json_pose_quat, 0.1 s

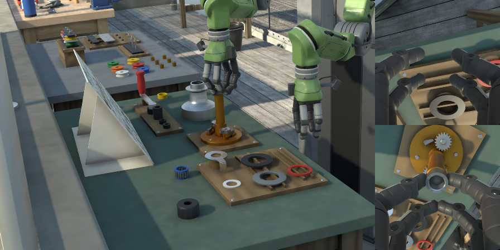R 561 59 164, -1 1 -100, -100 -9 1, 18, tips 18 -17 146, 18 17 147, -18 6 142, -18 -5 142. L 491 316 85, 0 0 -100, 56 83 -1, 30, tips 18 23 146, 18 -23 146, -18 -23 146, -18 24 146. Base. Camera 1653 1370 686, -55 -76 -34, -79 61 -7
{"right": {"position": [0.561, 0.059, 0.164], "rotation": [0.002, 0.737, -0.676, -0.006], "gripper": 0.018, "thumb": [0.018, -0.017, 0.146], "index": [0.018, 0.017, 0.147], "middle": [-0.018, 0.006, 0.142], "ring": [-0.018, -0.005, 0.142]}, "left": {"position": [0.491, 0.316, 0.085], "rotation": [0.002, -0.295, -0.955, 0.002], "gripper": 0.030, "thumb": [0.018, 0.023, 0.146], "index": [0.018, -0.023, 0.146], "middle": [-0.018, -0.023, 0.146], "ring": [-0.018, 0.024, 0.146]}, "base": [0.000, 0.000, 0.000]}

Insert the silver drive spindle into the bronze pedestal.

{"right": {"position": [0.561, 0.059, 0.165], "gripper": 0.003, "thumb": [0.018, -0.008, 0.143], "index": [0.018, 0.003, 0.141], "middle": [-0.018, -0.002, 0.139], "ring": [-0.018, 0.002, 0.139]}, "left": {"gripper": 0.031, "middle": [-0.018, -0.024, 0.147], "ring": [-0.018, 0.024, 0.147]}}
